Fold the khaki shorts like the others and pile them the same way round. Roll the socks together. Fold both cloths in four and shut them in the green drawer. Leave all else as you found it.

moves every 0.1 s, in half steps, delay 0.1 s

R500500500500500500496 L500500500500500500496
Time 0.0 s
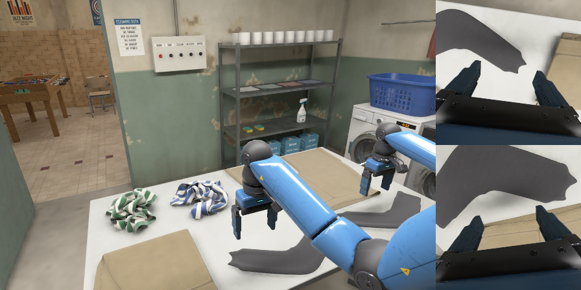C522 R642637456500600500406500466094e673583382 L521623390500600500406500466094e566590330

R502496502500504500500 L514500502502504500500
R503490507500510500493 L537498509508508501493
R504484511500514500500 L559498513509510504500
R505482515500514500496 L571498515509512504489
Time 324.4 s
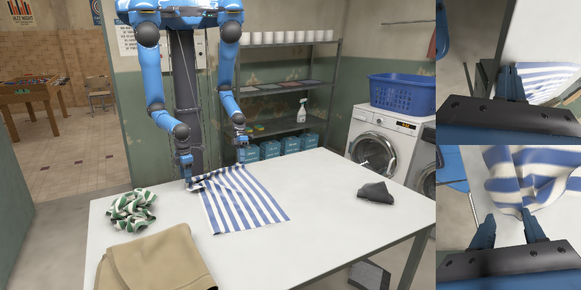C522 R456649506500600500556500417048e414583574 L525651552504585447545451425002e504573656

R497528508500484500500
R497528504500492500500
R500524502
R500514502
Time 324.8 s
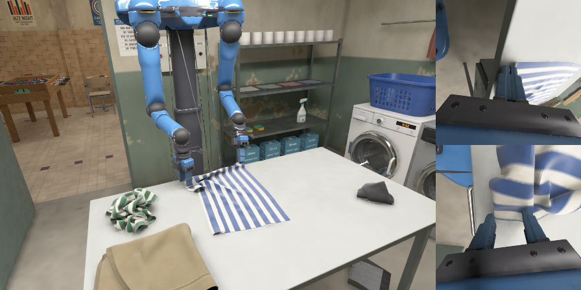C522 R455655508500600500567500425048e414583575 L525651552504585447545451425002e504573656

R500504500500500500496
hold
hold
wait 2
R498504502502500500492
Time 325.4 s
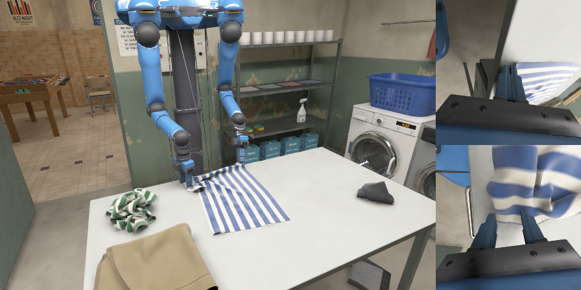C522 R456657508500600499567499426044e414583575 L525651553504585447545451425002e504573656

hold
hold
hold
R498504502502500500493
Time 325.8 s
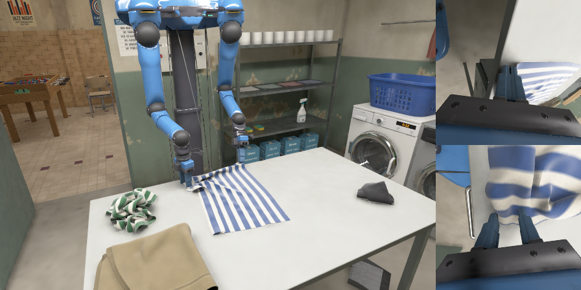C522 R456657508501600499567499426036e414583575 L525651553504585447545451425002e504573656

hold
hold
hold
R497504504502502502492
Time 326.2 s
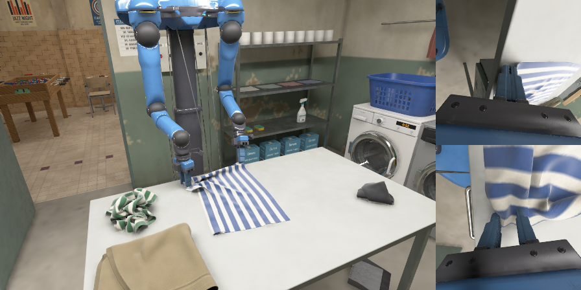C522 R456657508501600500567499426029e414583575 L525651553504585447545451425002e504573656

hold
hold
hold
R498504502502500500493
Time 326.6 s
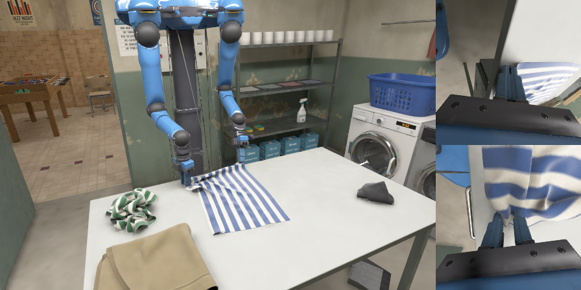C522 R456657508500600499567499425022e414583575 L525651553504585447545451425002e504573656

hold
hold
hold
R498504502500500500493
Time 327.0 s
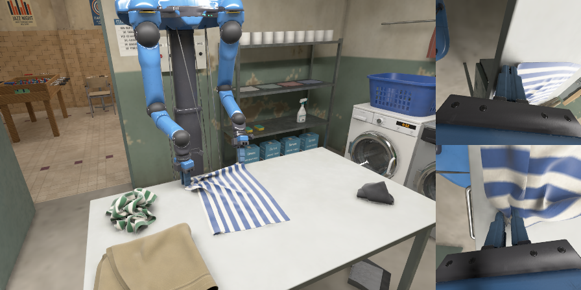C522 R456657508501600500567499426015e414583575 L525651553504585447545451425002e504573656

hold
hold
R498504502502500502500
R498504502502500502495
hold
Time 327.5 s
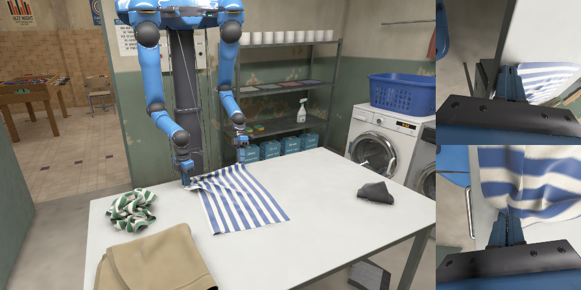C522 R456657508501600499567499426007e414583575 L525651553504585447545451425002e504573656

hold
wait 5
R503482494496506497500 L505482485502500500500
R509460485489512494500 L512466470
R512442478487514492500 L517456460502502502500
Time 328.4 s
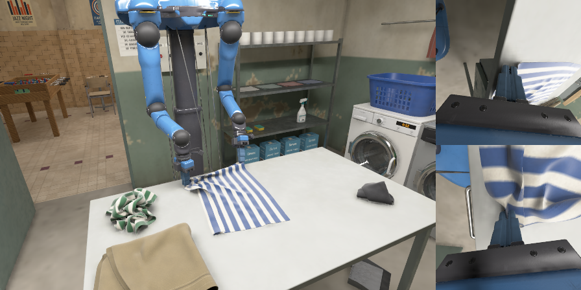C522 R456655507501600498566498425002e414583575 L525650551504585447545451425002e504573655

R514432476487514492500 L518450455504502503500
R515428472487512494500 L519444449
R515428470487512494500 L521442449502500500500
R517432471487512494500 L521444451
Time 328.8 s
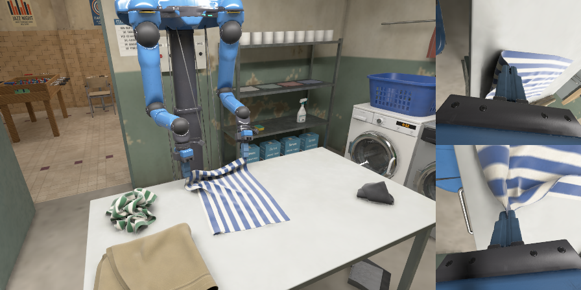C522 R459641502506599487557486419002e413583577 L529639541503586449545453424002e505577647

R515438470489510494500 L519446453
R516442466489508492500 L518448455498500500500
R517444464489506492500 L520448457498500502500
R517446464491504494500 L520446457498500502500
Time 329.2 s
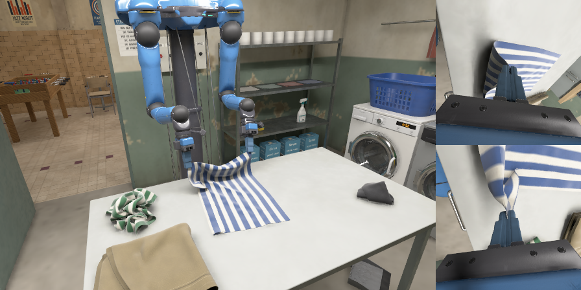C522 R463626495510597478550476417002e414583574 L533627531502586449545453424002e507580637

R517448462491504494500 L518448456496500501500
R519448461491506494500 L518448456
R520448459491506494500 L520446457496498499500
R518448458491504494500 L520446457
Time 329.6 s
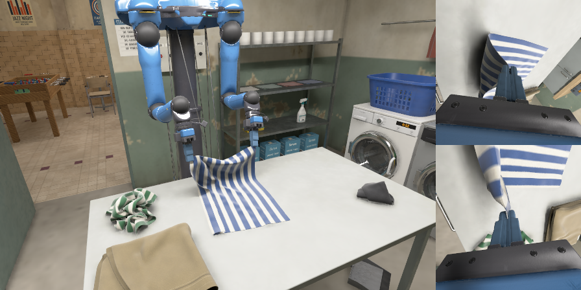C522 R466615486514595470545468417002e418583568 L538615521502585447546452425002e511583626

R518448458491504494500 L520446459498500502500
R518448456491506494500 L520446459496500501500
R518448456491506494500 L520446459
R518448458491504492500 L520446459498500502500
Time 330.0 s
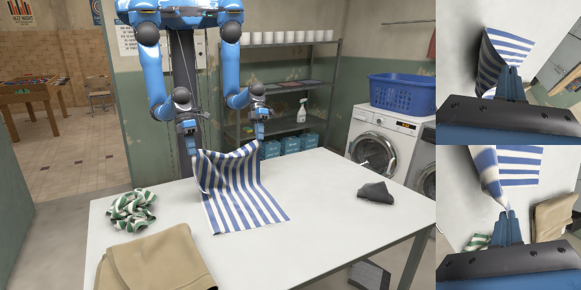C522 R471603477516592464540460418002e423582560 L542603511502583444546450427002e515583614

R518446458491504494500 L518446458496500501500
R518444458491504496500 L518444458
R520442459492502497500 L520442457498500500500
R520440457 L520438455498498500500
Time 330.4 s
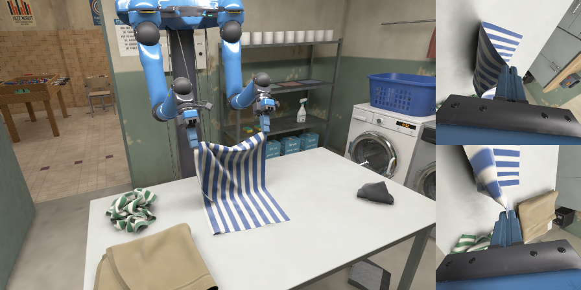C522 R475591467519588457536453420002e428580552 L546590502501582442547449428002e520582601

R520438455496500497500 L521436453
R523434451494500497500 L523434451498500498500
R523432451494500497500 L523434451496500497500
R521432453 L521432451
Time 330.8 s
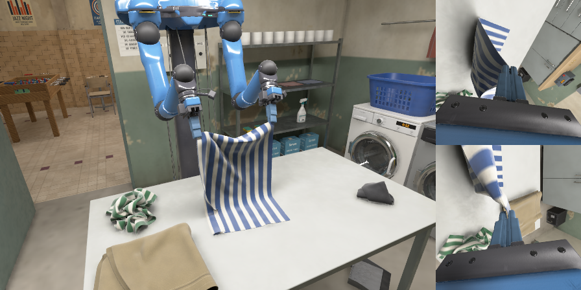C522 R479577457521586454535449421002e435575539 L551576492502581442547448429002e526577585

R521432453496500497500 L521432453498500500500
R521434453494500497500 L520434455498500500500
R520436455494500499500 L520436457496498499500
R518440458494500499500 L520440459
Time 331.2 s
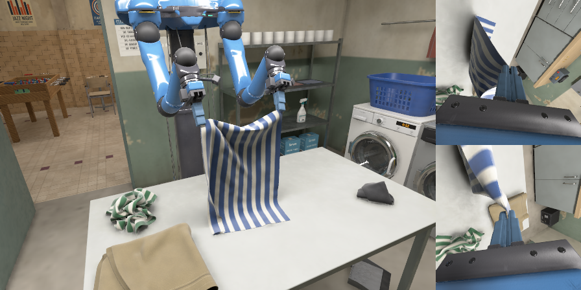C522 R484562446522584451534447423002e442566526 L556562481503580440547446430002e532569570

R517444462494500497500 L517444462496500497500
R516450466 L514450466
R513454470496500497500 L513454470
R510462475494500497500 L510462475498498500500
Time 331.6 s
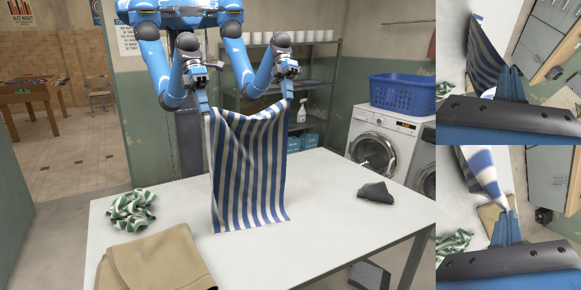C522 R488550437523583449533444424002e447557517 L560549472504579439547444431002e537560559

R507472481494500497500 L507472483496498499500
R504484491 L504484491
R500494498
hold
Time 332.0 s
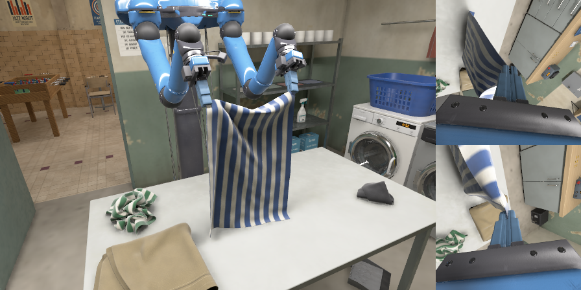C522 R490544433524581446532441426002e448553513 L562543467505578438547443433002e539556555

hold
hold
hold
hold
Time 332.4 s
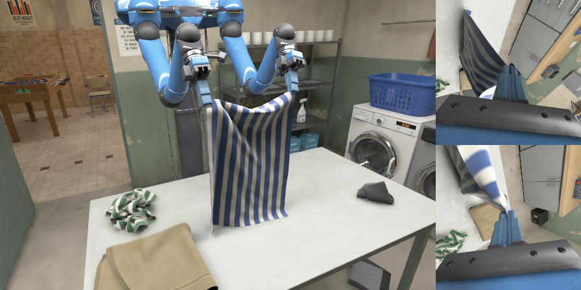C522 R490543433524581446532441426002e448553513 L562543468505578437547443433002e539556555

hold
hold
hold
hold
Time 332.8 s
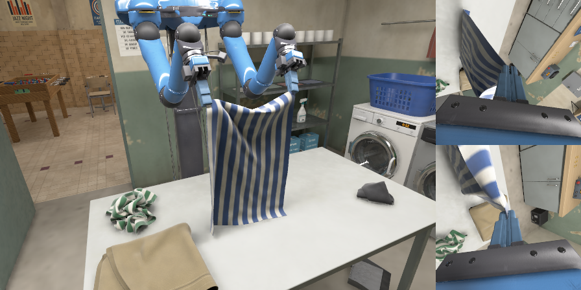C522 R490544433524581446532441426002e448553513 L562543468505578437547443433002e539556555

hold
hold
hold
hold
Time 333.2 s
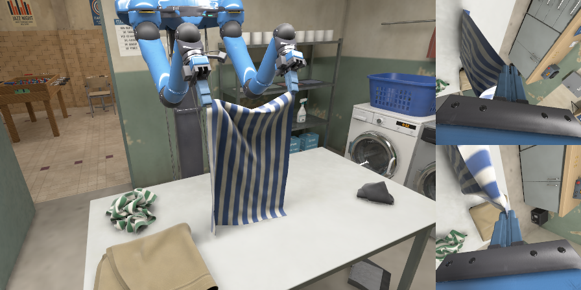C522 R490544433524581446532441426002e448553513 L562543468505578437547443433002e538556555

hold
hold
hold
hold
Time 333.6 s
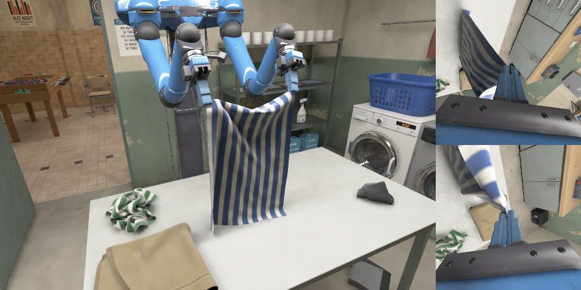C522 R490544433524581446532441426002e448553513 L562543468505578437547443433002e538556555

hold
hold
R500484498498496502500 L502484498
R499468496495494503500 L505468497498500498500
R497458495495494505500 L507458495
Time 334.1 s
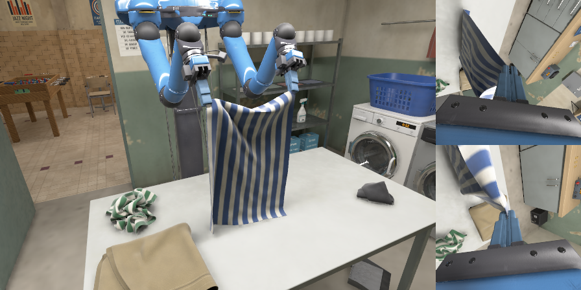C522 R490542433525580446534441427002e449553513 L562542467505578437547443433002e539555554

R495456495495494505500 L509454495496500499500
R497460495495492503500 L509458497496500499500
R498468498495492503500 L505468497
R498480500 L502482498498498498500
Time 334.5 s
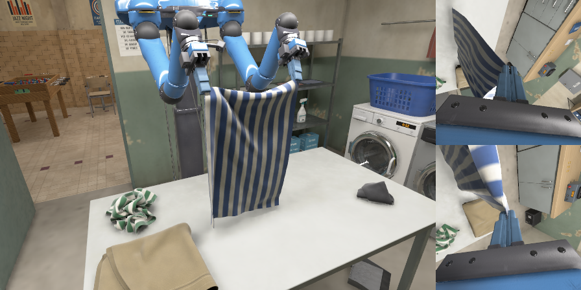C522 R489533431525579444539439431002e450548509 L564533466505577436547441434002e541550551

hold
hold
hold
hold
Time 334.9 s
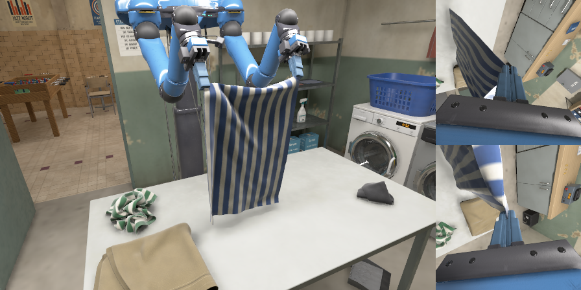C522 R489531431525579444541439432002e450547508 L564531466507576435547440435002e541549550

hold
hold
hold
hold
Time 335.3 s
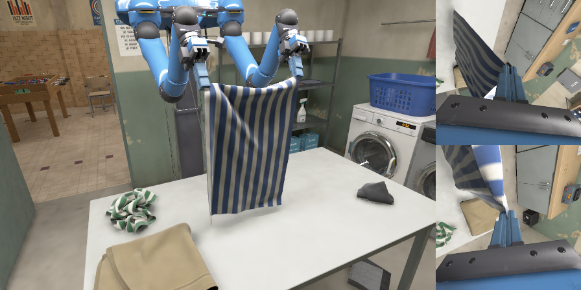C522 R489531431525579444541439432002e450547508 L564531466507576435547440435002e541549550

hold
hold
hold
hold
